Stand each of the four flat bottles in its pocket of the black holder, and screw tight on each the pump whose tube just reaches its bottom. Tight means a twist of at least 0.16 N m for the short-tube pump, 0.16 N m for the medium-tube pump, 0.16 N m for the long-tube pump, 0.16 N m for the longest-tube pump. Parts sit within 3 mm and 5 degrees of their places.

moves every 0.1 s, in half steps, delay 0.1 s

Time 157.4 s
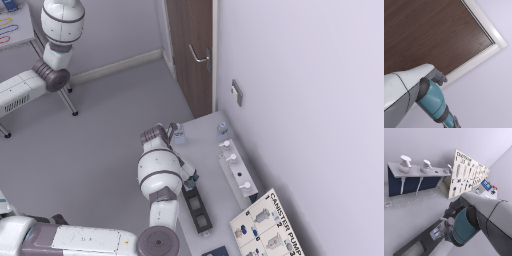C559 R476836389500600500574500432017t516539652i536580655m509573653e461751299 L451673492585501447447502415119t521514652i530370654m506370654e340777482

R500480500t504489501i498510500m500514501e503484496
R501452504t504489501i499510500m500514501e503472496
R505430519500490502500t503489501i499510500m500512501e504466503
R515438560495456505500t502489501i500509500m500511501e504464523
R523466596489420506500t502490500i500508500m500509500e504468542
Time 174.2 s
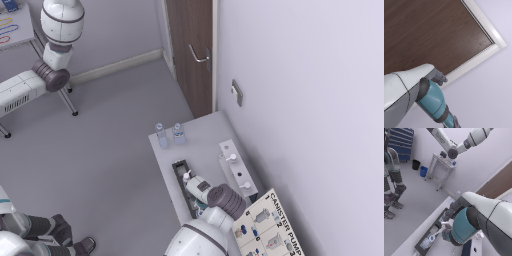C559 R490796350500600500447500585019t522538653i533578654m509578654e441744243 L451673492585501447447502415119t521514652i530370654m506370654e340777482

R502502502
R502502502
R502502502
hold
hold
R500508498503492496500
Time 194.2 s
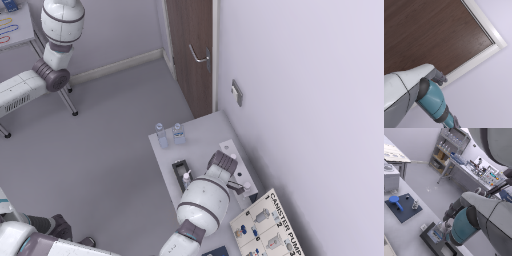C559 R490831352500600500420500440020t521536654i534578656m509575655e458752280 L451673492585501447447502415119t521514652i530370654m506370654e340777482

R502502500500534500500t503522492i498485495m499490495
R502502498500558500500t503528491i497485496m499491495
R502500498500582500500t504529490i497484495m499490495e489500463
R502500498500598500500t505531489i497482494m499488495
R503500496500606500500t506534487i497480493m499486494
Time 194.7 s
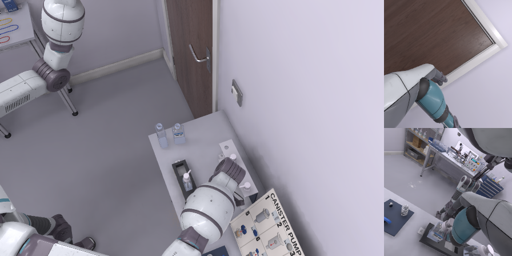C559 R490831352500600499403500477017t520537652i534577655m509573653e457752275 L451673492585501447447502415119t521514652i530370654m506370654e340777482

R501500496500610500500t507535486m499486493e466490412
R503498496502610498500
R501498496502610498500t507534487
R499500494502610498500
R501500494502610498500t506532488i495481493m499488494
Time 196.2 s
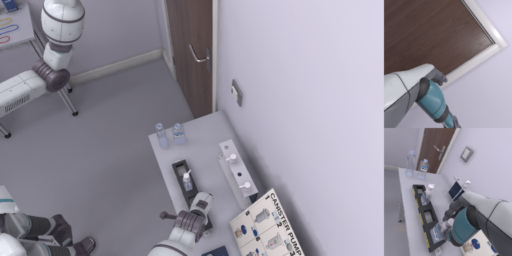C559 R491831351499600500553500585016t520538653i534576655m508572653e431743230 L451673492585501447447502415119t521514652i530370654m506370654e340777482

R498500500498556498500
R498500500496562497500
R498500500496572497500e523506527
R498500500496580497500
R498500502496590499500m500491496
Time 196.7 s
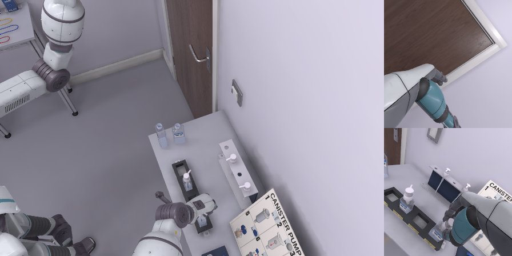C559 R490831350499600501590501544016t521538653i534576655m508572653e433744232 L451673492585501447447502415119t521514652i530370654m506370654e340777482

R496504501496602501500
R495502503496608499500e563530597
R495502503494608499500
R495502503492594500500t510529489m500488495
R495502503493580503500
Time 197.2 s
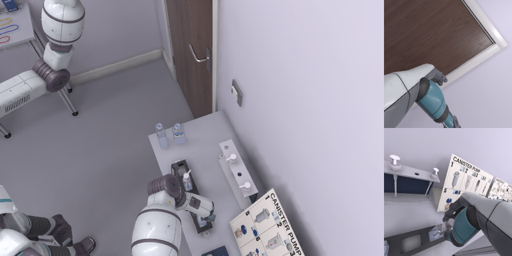C559 R490831351500600503590501456015t515539652i535575655m508574654e446750251 L451674492585501447447502415119t521514652i530370654m506370654e340778482

R496502501496564501500t515528490e529516564
R496502501496548501500
R496502501496528501500t517527491i496483494
Rt518527491m499486494
hold
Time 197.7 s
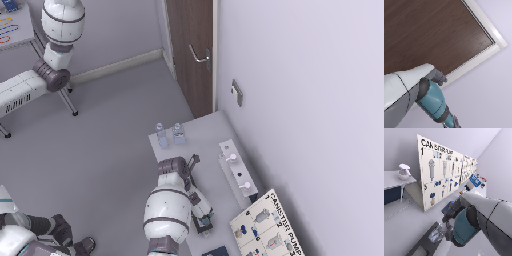C559 R490831351501600501557500418013t512540651i536573654m509575654e452755265 L452674492585501447447502415119t521514652i530370654m506370654e340777482

Rt520526491i495485494
R496500499500500502500t515520495i496488496m499490496
R496500497500486502500t506507499i498496499m500496499
R496498497500472500500t500499500i500501500m501500500
R494498497500470500500m500501500
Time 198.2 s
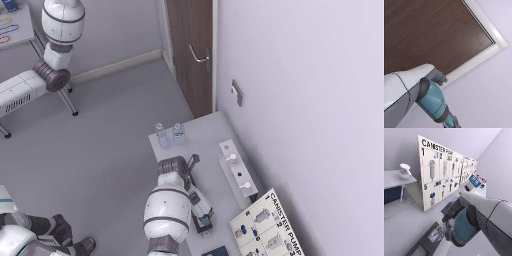C559 R490831351500600500561500421014t512539652i536574655m509575654e452754264 L451674492585501447447502415119t521514652i530370654m506370654e340777482

R496500497500474500500
R498500498500480500500t500500499i500500499m500501500
R500498500502486502500t500498500i500502500m500503500
R500492500t503494501i500508500m500508500
R502480500t507490502i500513500m500512500
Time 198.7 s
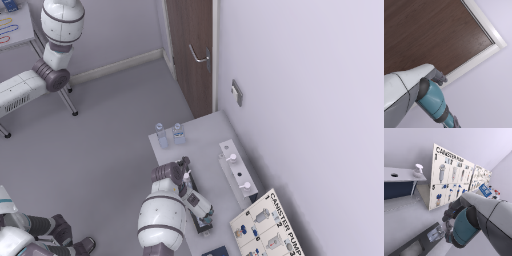C559 R490831351500600500577500436019t512537651i537576654m509577654e450753258 L451673492585501447447502415119t521514652i530370654m506370654e340777482

R500456500t507489502i497514500m500512500
R500432502500498500500t505489501i497511500m500510500
R497408514498490500500t503489500i498509500m500510500e502470498
R491400535496478501500t502489500i500509500m500510500e508468512
R484434574493456505500i500507500e519482538
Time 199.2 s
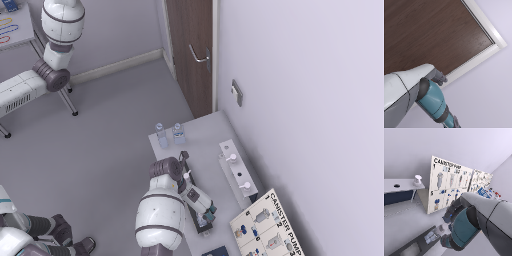C559 R489817352500600500579500439051t520522653i534594655m509594654e449749256 L451673492585501447447502415119t521514652i530370654m506370654e340777482

R475480609489436506500t501496500e527498560
R470510627485420505500e529506571
R471512631485412503500e526504566
R468514628486406499500e523502563
R464514626486402497500e520502559
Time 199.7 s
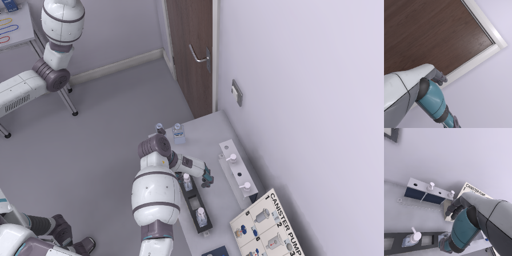C559 R484809379499599488600500493066t521515653i534601655m509601654e456747271 L451673493585500447447502415119t521514652i530370654m506370654e340777482

R464510626487398493500e514500554
R464512626487398492500e512500553
R464516626490398490500e510502553
R465518624492400488500e510502553
R467516622496406487500e510500555
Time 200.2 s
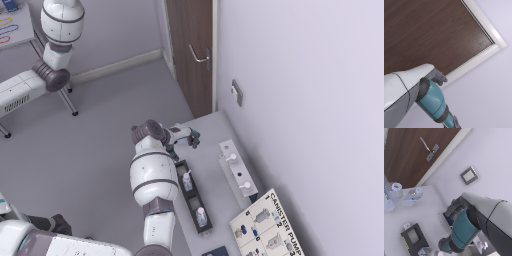C559 R475812411521596481566501575066t521515653i534601655m509601654e460747288 L451673492585501447447502415119t521514652i530370654m506370654e340777482

R465518620498412487500e509502561
R468520616502422488500e506502566
R472524607504434491500e504504568
R480536572503458494500e501512547
R490542533502480498500
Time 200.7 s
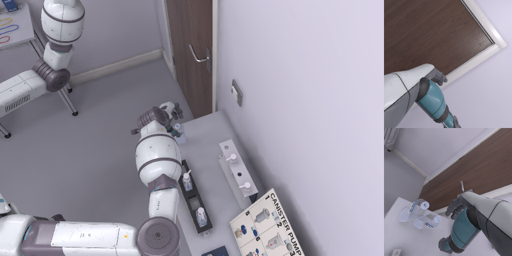C559 R468816443540592500497501600066t521515653i534601655m509601654e462746306 L451673492585501447447503415119t521514652i530370654m506370654e340777482

R499530508504492501500
hold
R500502498502500500500
hold
hold
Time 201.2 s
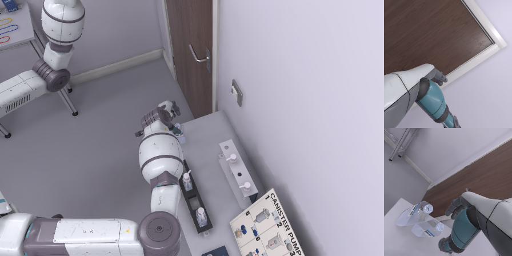C559 R467822447541591505488499599066t521515653i534601655m509601654e462749308 L451673492585501447447503415119t521514652i530370654m506370654e340777482

hold
hold
hold
hold
R500500498
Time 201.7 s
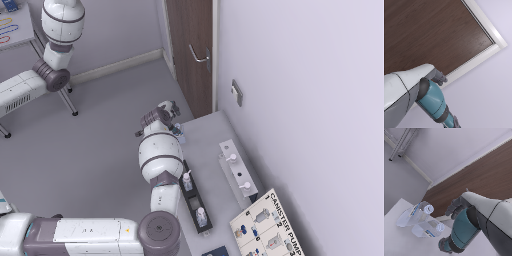C559 R467822448541591505488499599066t521515653i534601655m509601654e462749309 L451673492585501447447502415119t521514652i530370654m506370654e340777482

hold
hold
hold
hold
R500534500t500505500i500496500m500496500
R500568500t500508500i500493500m500493500
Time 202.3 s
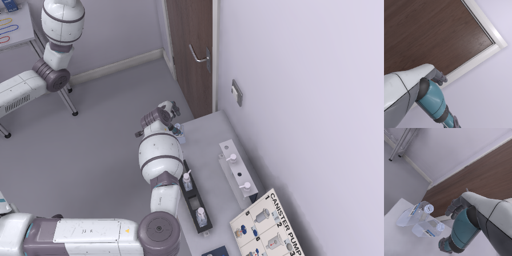C559 R467822447541591505488499599066t521515653i534601655m509601654e462749308 L451673492585501447447502415119t521514652i530370654m506370654e340777482

R500586498t500511500i500490500m500490500
R504572501500500498500t500511500i500489500m500489500e496532509
R502550500t500510500i500489500m500489500
R498528500t500510500i500489500m500489500
R498512500t500508500i500495500m500495500
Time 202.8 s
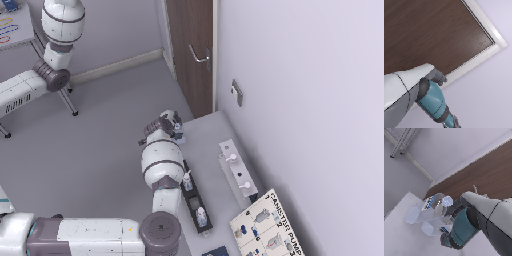C559 R467840447541591505488500599038t522528653i534587655m509587655e461758310 L451674492585501447447502415119t521514652i530370654m506370654e340777482

R498500498t500499500i500499500
R499474484500508502500t502512497i499494498m500494498
R502448468504520503500t503525492i498487496m499488495
R503446442507546503500t503531489i498484495m499486494
R499466416511572506500t503529490e492520444
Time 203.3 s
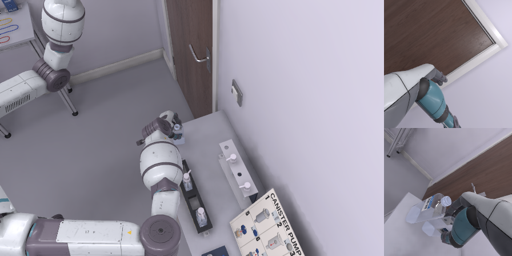C559 R467835444541591504495498600029t522533653i534582655m509582655e461757307 L451674493585501447447502415119t521514652i530370654m506370654e340777482

R499478406515590505500t503529490i498483495m499485494e490530453
R503478407518600501500t503529491e491532472
R502482403519606497500e492534490
R501482396519608495500t503528492i498484496m500486495e494532501
R500492411514588492500t502527492i498485496
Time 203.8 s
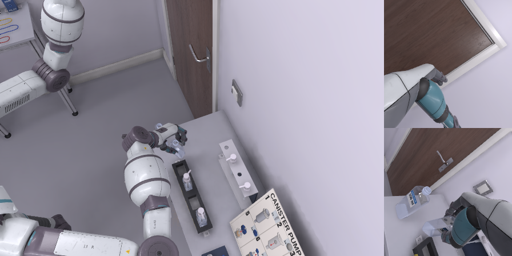C559 R467829419532594488568486572028t522533653i534582654m508582654e459764295 L451673492585501447447502415119t521514652i530370654m506370654e340777482

R500514435505558493500t502526492m500487495
R499522463499530494500t502525493i498486496m499488496
Rt502524493i498487496
R500504498t502523494m499489496
Rt502522494i499488497
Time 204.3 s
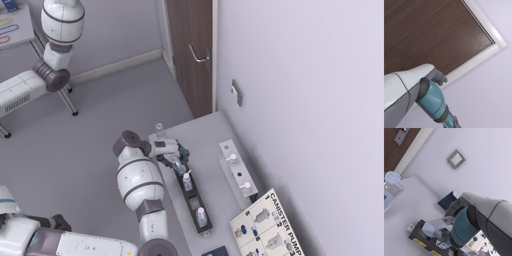C559 R467830404529594482592478532029t521533653i533582655m509582654e458770295 L451673492585501447447502415119t521514652i530370654m506370654e340777482

hold
hold
R500502500500502500500
R502510498504504503500
R502518498506504503500
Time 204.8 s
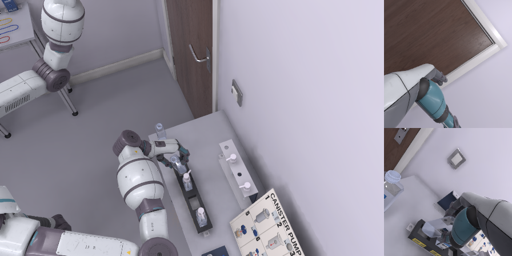C559 R467830404529594481592478532029t521532653i534582655m509582654e458770296 L451673492585501447447502415119t521514652i530370654m506370654e340777482

R502518498
R500514500502502500500
Rt503521495
R499502496
R494498487
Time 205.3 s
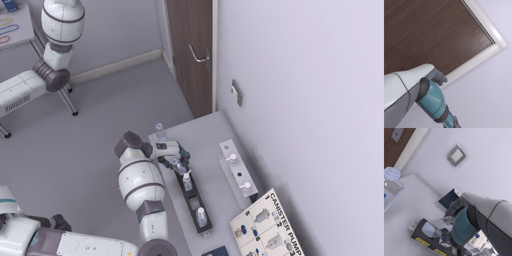C559 R467834404527595483593478529029t521532653i534582655m509582654e457772295 L451673492585501447447502415119t521514652i530370654m506370654e340777482

R492500480
R501502494491500506500t502521494i498489497m500491497e503488505
R512502512481500513500
R514504523479500516500
R512508523478500518500
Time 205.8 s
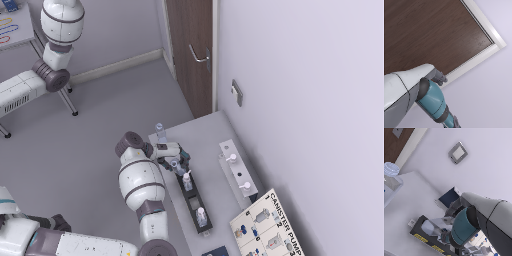C559 R467833403524594477594484530029t522532653i533582655m509581654e457771296 L451673492585500447447503415119t521514652i530370654m506370654e340777482

R514508521481500515500
R513508519486500512500
R508516512491500506500
R502520509
R501520504
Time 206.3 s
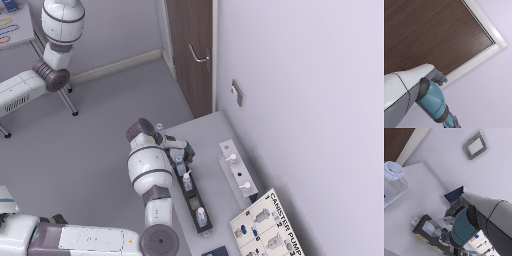C559 R470837407513592464595499531029t522532653i533582655m509581654e458771306 L451673492585501447447502415119t521514652i530370654m506370654e340777482

R502516502
hold
hold
Rt502523494i499488497m499490496
hold
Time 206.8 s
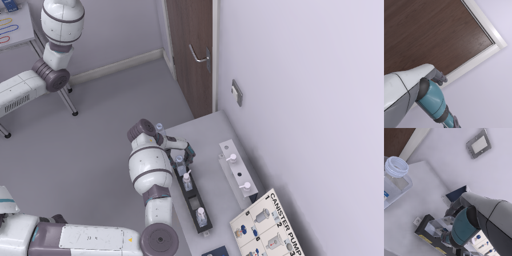C559 R470839408513592463595499531029t521532653i533582655m509582654e458773307 L451673492585501447447502415119t521514652i530370654m506370654e340777481

Rt501517496i499491498m500492497
R500502498t501506499i499497499m500497499
Rt500499500i499500500m501500500
R500500498i500501500m500501500
Ri500501500
R502498498t501500500i500501500m500501500
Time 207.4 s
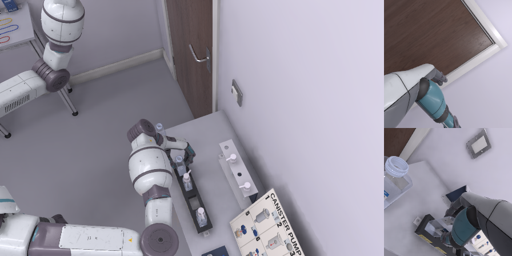C559 R470839408513592463595499531032t521530653i533583655m509583655e458773307 L451673492585501447447502415119t521514652i530370654m506370654e340777482

R502490500t500497500i500503500m500503500e504488499
R500462500t500493500i500508500m500508500e507478497
R502434498502498500500t500493500m500508500e508468491
R514410482504492501500t500497500m500505500e509456463
R527406462504482503500e506452426
